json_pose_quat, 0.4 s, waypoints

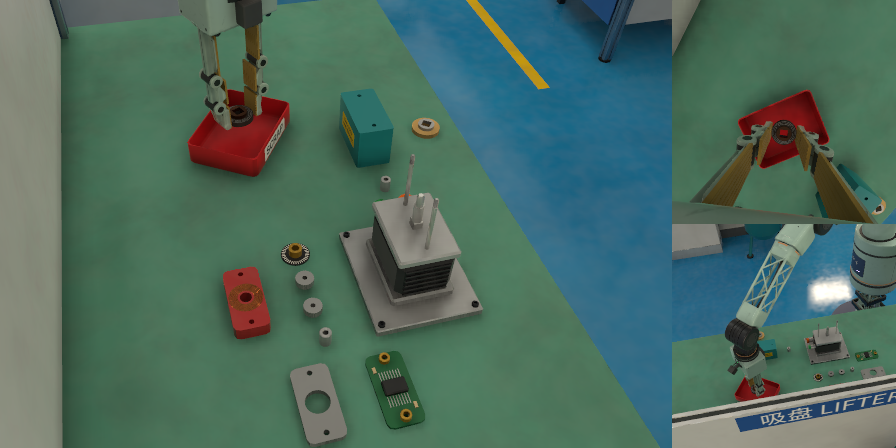R 929 498 73, 0 0 -100, 20 -98 0, 47. Base. Camera 102 818 732, 58 -36 -73, -50 -87 3
{"arm": {"position": [0.929, 0.498, 0.073], "rotation": [0.000, -0.995, -0.098, 0.001], "gripper": 0.047}, "base": [0.000, 0.000, 0.000]}

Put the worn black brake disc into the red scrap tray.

{"arm": {"position": [0.928, 0.497, 0.036], "rotation": [0.001, -0.995, -0.098, 0.000], "gripper": 0.041}}
